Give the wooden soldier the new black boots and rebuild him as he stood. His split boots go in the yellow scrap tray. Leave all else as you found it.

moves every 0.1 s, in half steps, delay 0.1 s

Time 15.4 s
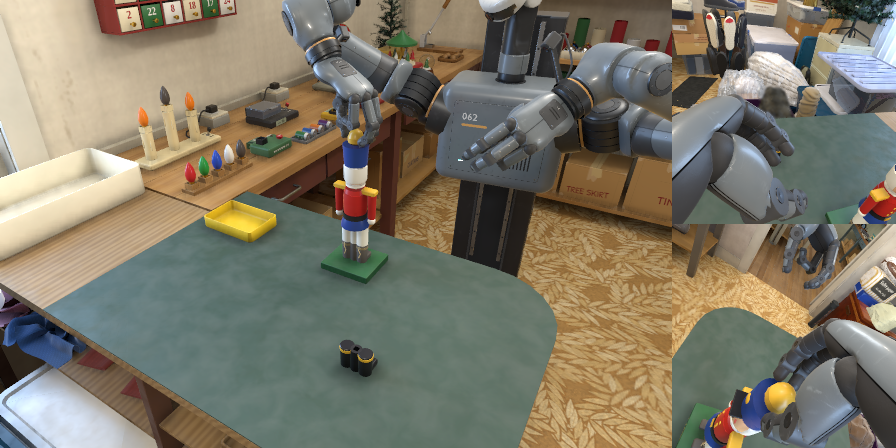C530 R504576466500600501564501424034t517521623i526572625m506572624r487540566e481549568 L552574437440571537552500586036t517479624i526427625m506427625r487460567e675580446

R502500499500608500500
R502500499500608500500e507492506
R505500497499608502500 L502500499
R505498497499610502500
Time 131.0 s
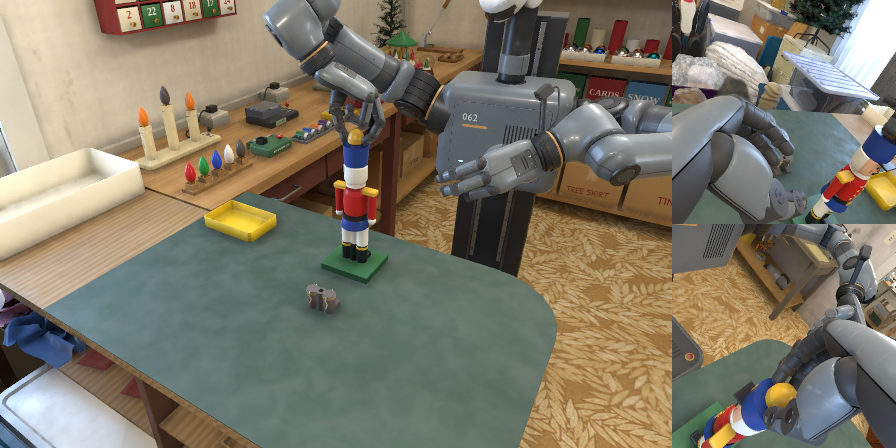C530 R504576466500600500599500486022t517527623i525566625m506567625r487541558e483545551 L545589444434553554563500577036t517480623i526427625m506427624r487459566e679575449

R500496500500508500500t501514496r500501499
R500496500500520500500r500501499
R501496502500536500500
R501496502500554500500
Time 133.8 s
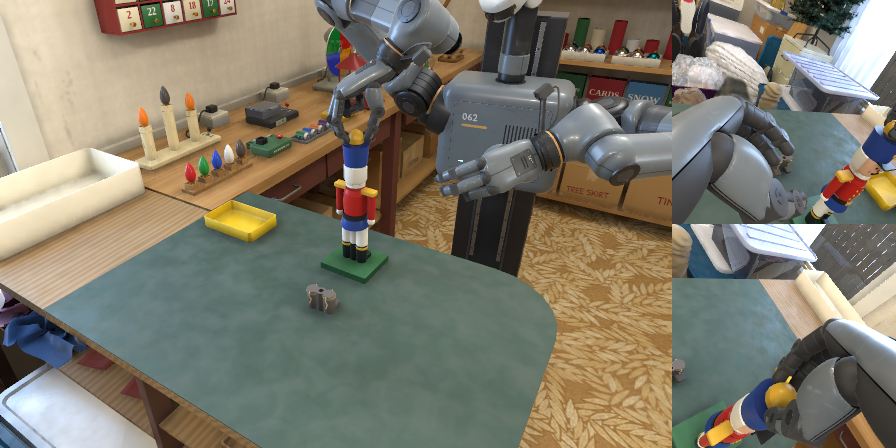C530 R504576465500600500400500503022t516528623i525566624m506567624r486543557e496530550 L545589444434553554563500577036t517480623i526427625m506427624r487459566e679575449

Rt500498500i500501500m500501500
R501490502t500498500i500502500m500502500e507494504
R500472500t500498500i500503500m500503500
R498458499t500493500i501508500m500507500r500499504
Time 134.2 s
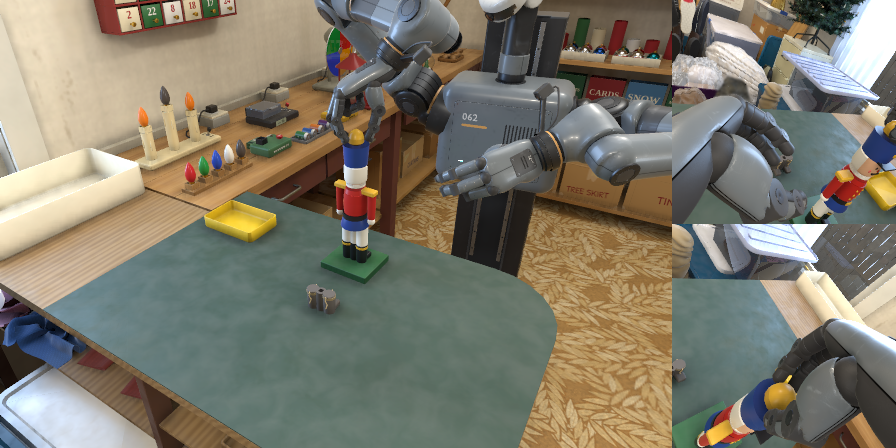C530 R504575466500600500400500502027t516525623i525569625m506569625r486543557e497529551 L545589444434553554563500577036t517480623i526427625m506427624r487459566e679575449

R493450496498498499500t501493500i501506500r500498506
R486458492496490499500t501496500i500503500m500503500r500498507
R477478486494484500500t501498500i500501500m500501500r500499505
R468494481492478500500r500500504
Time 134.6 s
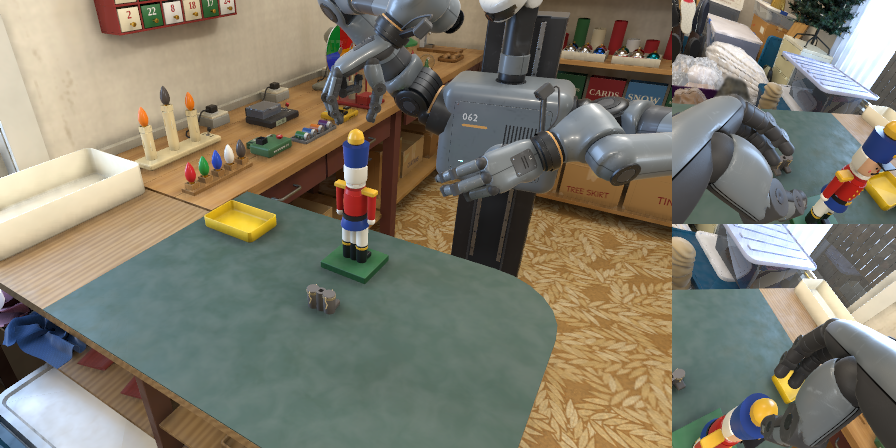C530 R503565464500600499400500499040t516519623i526575625m506575625r487541562e497529552 L545589444434553554563500577036t517480623i526427625m506427624r487459566e679575449

R459500477490470499500
R455500474488466499500i500499500m500499499
R456502472488466497500r500500501
R454500469486466496500t500501500m500499500e477526525
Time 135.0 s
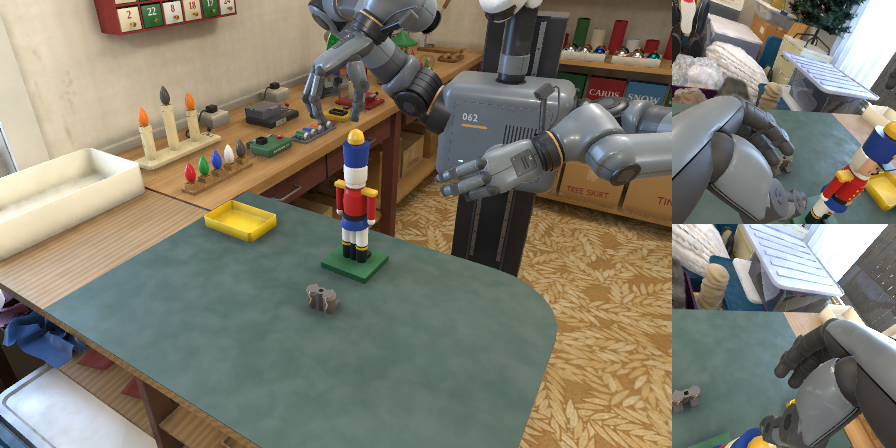C530 R495564459502600492402500478040t517518623i526575625m506575625r487541566e492534556 L545589444434553554563500578036t517480623i526427625m506427624r487459566e679575449

R454500471486466496500
R454500471489466495500t500502500i500499500
R454502471489466495500t500507499i500497499m500497499r500500498
R454502471488466493500t500502500i500499500m500499500r500499500
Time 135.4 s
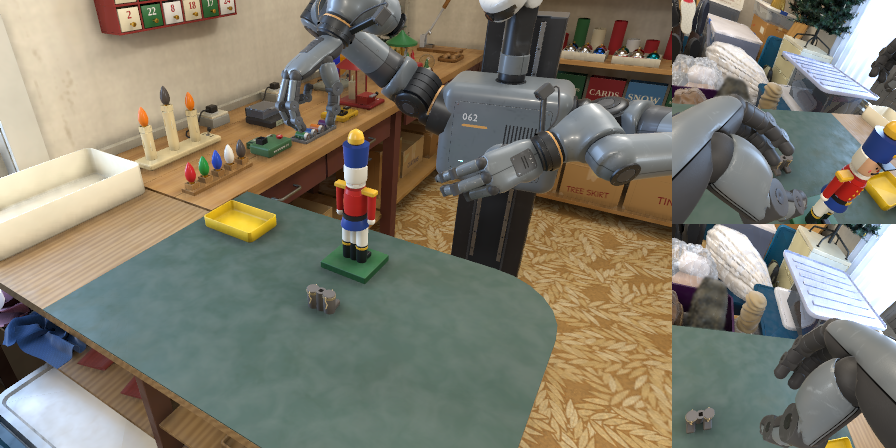C530 R485565452508599485412500453038t517519623i526574625m506574625r487540567e487540560 L545589445434553554563500578036t517480623i526427625m506427624r487459566e679575449

R454504471488466493500t500499500r500500501
R456514470488468493500r500500501
R462530471488470491500
R474554474489474489500
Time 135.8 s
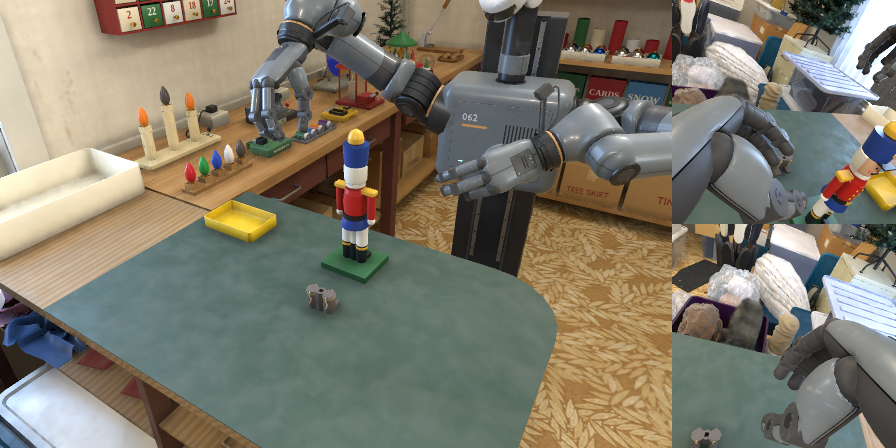C530 R475566445518596480427500432036t517521623i526573624m506573625r487540567e483545561 L545589445434553554563500578036t517480623i526427625m506427624r487459566e679575449

R487576478487480486500e485524508
R498592483488484484500e487524511
R507602489489490487500e487528511
R513606491489492487500e487528509
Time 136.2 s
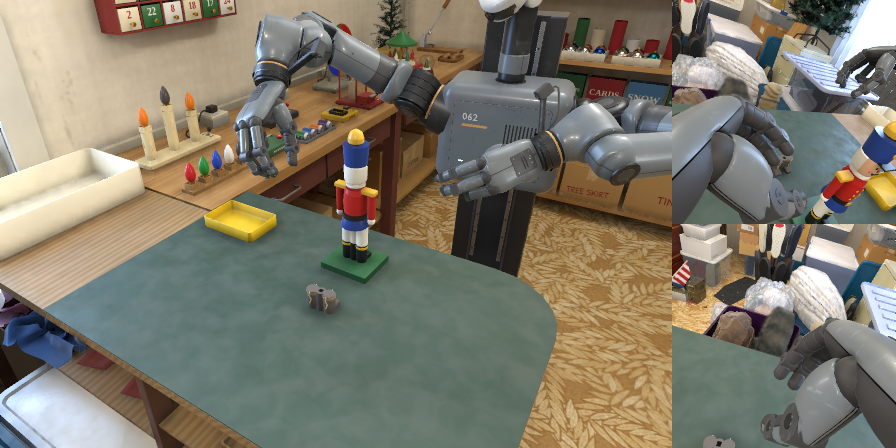C530 R472581440531592476440500420036t517520623i526573624m506573625r487540567e480550562 L545589444434553554563500578036t517480623i526427625m506427624r487459566e679575449

R513606489490492485500
R511604490492494485500
R511608490492494485500
R513600491491494487500
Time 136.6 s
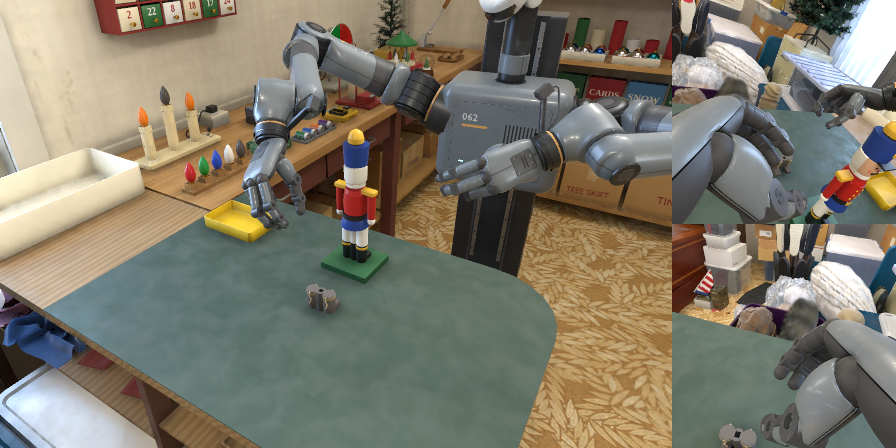C530 R475605437542586472444500417036t517520623i526573624m506573625r487540567e477556562 L545589445434553554563500578036t517480623i526427625m506427624r487459566e679575449

R510592492490494489500e492516477
R508572492492494490500e494512476
R505552495496496493500 L500500500
R503530497
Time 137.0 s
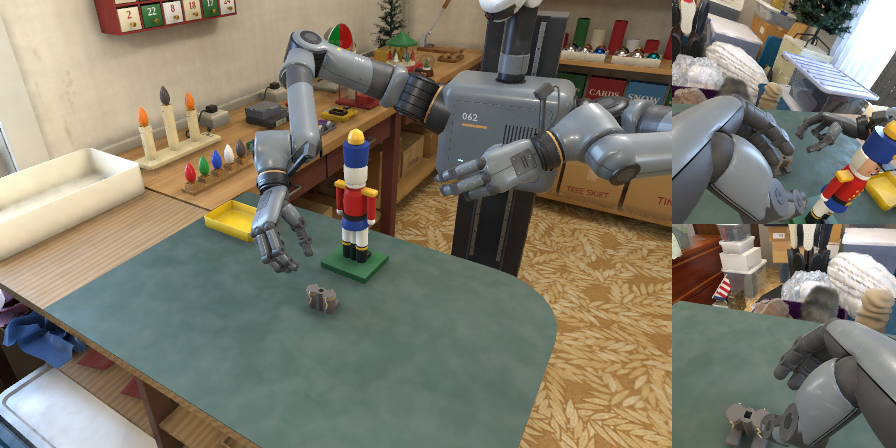C530 R477626435552580469449500414036t517520623i526573624m506573625r487540567e475561556 L545589444434553554563500578036t517480623i526427625m506427624r487459566e679575449

R500512500
hold
hold
hold
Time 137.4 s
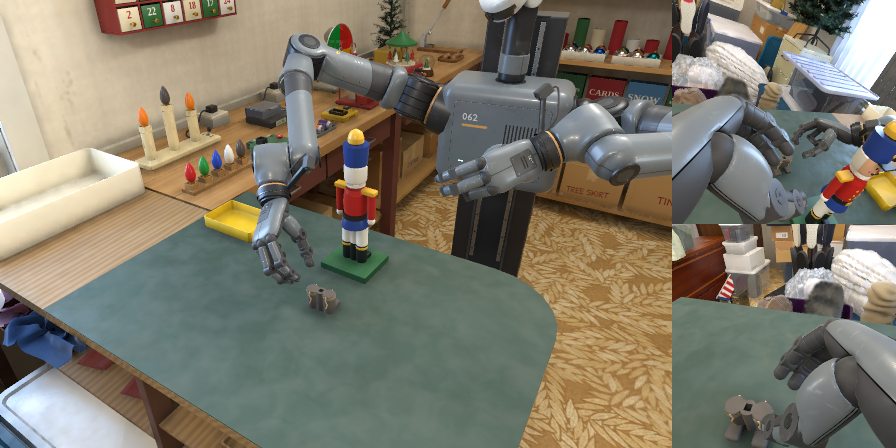C530 R478629435553579469449500414036t517520623i526573624m506573625r487540567e475561556 L545589444434553554563500577036t517480623i526427625m506427624r487459566e679575449

R500500500
hold
R502500499
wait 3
R507510498498498499500
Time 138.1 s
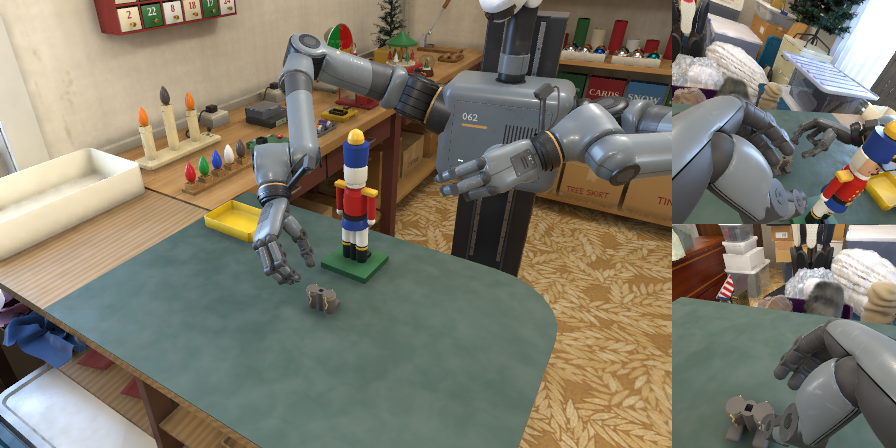C530 R478629435553579469449500414036t517520623i526573624m506573625r487540567e475561555 L545589444434553554563500577036t517480623i526427625m506427624r487459566e679575449

R514520493
R519526491501498498500
R523530490500496500500
R523532490500496500500
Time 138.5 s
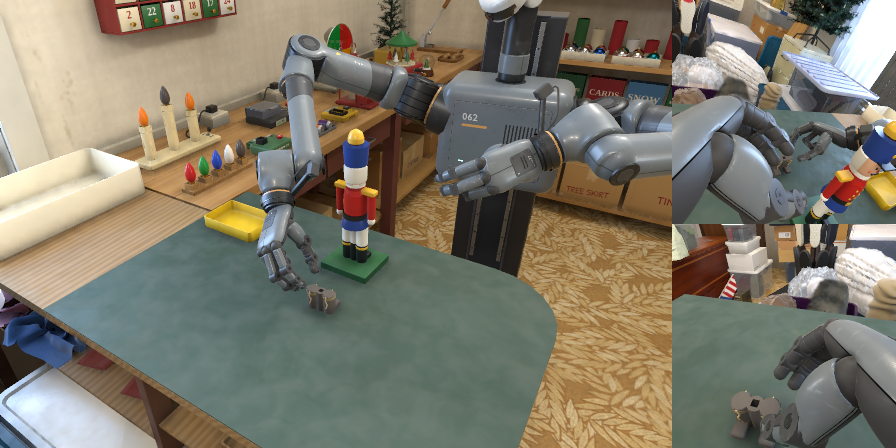C530 R481633433554579470451500413036t517520623i526573624m506573625r487540567e475562552 L545589444434553554563500577036t517480623i526427625m506427624r487459566e679575449

R523530492
R519524493500498500500
R514518493500496500500t500502500i500498500m500497500
R507512498t500504500i500496500m500495500
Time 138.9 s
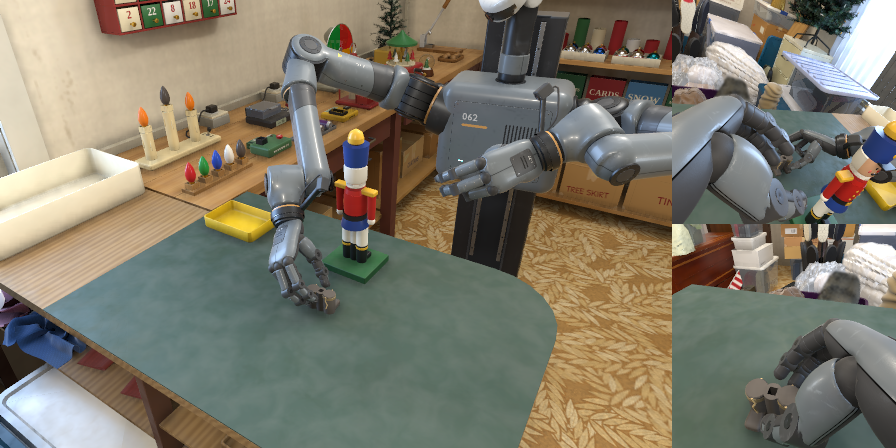C530 R485639431554579471453500412036t517520623i526573624m506573625r487540567e476561547 L545589444434553554563500577036t517480623i526427625m506427624r487459566e679575449

R502504499i500496500m500495500
Rt500504500i500496500m500495500
Ri500496500m500495500
Rt500503500i500496500m500495500
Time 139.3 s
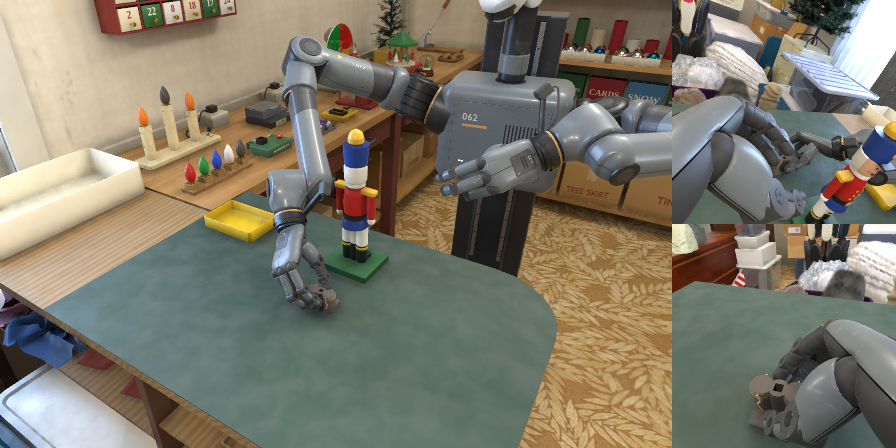C530 R486641431555579472454500411027t517524623i526569624m506568625r487540567e476561546 L545589444434553554563500577036t517480623i526427625m506427624r487459566e679575449

Rt500503500i500496500m500495500
Rt500503500i500496500m500495500
Rt500503500i500496500m500495500
Rt500504500i500495500m500495500
